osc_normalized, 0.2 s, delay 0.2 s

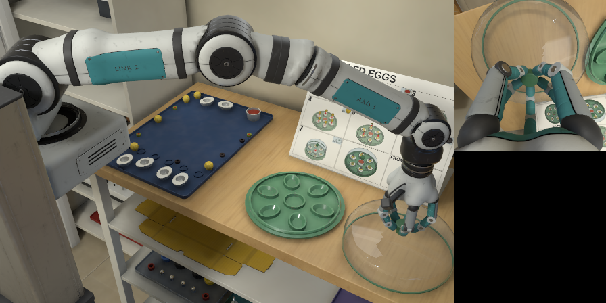R 445 -614 96, 0 1 -100, 92 39 0, 25, tips 0 -21 147, 20 -7 146, 12 16 146, -12 17 147, -21 -7 147. Base. Camera -402 -757 867, 66 47 -58, 56 -83 -4

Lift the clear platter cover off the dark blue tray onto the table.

[-0.002, 0.004, -0.003, 0.000, 0.000, 0.000, 0.66, 0.000, -0.041, 0.016, 0.038, -0.009, 0.016, 0.038, 0.035, 0.022, -0.022, 0.044, 0.022, -0.059, -0.013, 0.025, 0.000, 0.000, 0.000]
